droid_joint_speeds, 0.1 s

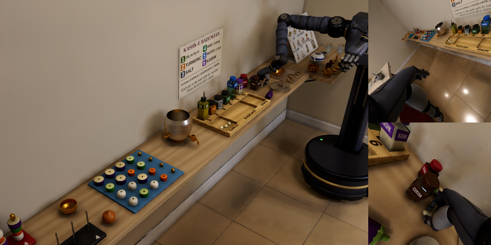R joints 61 87 -96 113 -141 79 -61, 357 -539 15, -8 -2 -100, 22 -97 0, 3, tips 15 33 124, 16 58 125, 6 44 67, -10 40 59, -21 39 54. L joints 86 18 -54 99 60 -101 45, 545 15 367, 0 0 -100, -93 37 0, 96, tips 15 12 123, 21 -106 124, 4 -106 125, -13 -107 122, -28 -104 102. Torso joints 676. Base. Camera 2543 473 1192, -68 -51 -53, -61 79 1

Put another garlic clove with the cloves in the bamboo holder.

[0.10, 0.10, 0.14, 0.11, 0.12, 0.15, -0.17, 1.00, 0.000, 0.000, 0.000, 0.000, 0.000, 0.000, 0.000, 0.001, -0.017, 0.000, 0.000, 0.000, -0.004, 0.008, -0.011, 0.00, 0.01, 0.00, 0.01, 0.00, 0.00, 0.00, 0.00, 0.000, 0.000, 0.000, 0.000, 0.000, 0.000, 0.000, 0.000, 0.000, 0.000, 0.000, 0.000, 0.000, 0.000, 0.000, 0.000, 0.000, 0.000, 0.00]
